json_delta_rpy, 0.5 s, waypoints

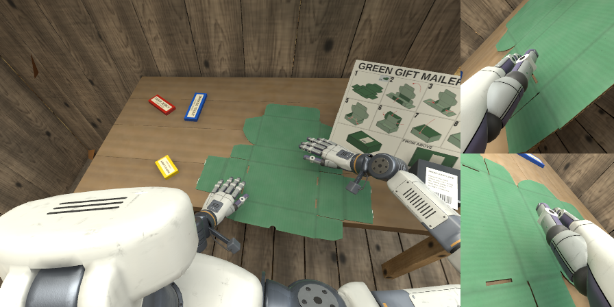R 529 -309 817, 16 25 -95, 65 70 30, 27, tips 55 104 74, 27 144 97, 4 148 108, -18 148 95, -40 123 85. L 347 -24 805, 23 -7 -97, -93 28 -24, 29, tips 55 -104 74, 27 -143 97, 5 -152 104, -18 -144 99, -40 -123 85. Base. Camera 44 -145 1533, 58 17 -80, 15 -98 -10

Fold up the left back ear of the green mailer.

{"right": {"position": {"x": 30.1, "y": 46.4, "z": 2.1}, "rotation": {"roll": 3.6, "pitch": 2.1, "yaw": -21.1}, "grip": 0.30, "index": {"index_x": -0.1, "index_y": 0.0, "index_z": 0.0}, "middle": {"middle_x": 0.7, "middle_y": 5.2, "middle_z": -5.8}, "ring": {"ring_x": 0.0, "ring_y": 0.4, "ring_z": -0.7}, "little": {"little_x": 0.0, "little_y": -0.5, "little_z": 0.6}}, "left": {"position": {"x": 0.1, "y": 0.0, "z": -0.8}, "rotation": {"roll": 0.0, "pitch": 0.0, "yaw": -0.1}, "thumb": {"thumb_x": 0.1, "thumb_y": 0.1, "thumb_z": 0.0}, "index": {"index_x": -0.1, "index_y": -0.1, "index_z": 0.4}, "middle": {"middle_x": -0.5, "middle_y": -1.3, "middle_z": -2.7}, "ring": {"ring_x": 0.0, "ring_y": -1.0, "ring_z": -2.0}, "little": {"little_x": 0.1, "little_y": 0.2, "little_z": 0.4}}, "base": {"forward": 0.2, "left": 0.0, "turn_left": 0.0}}
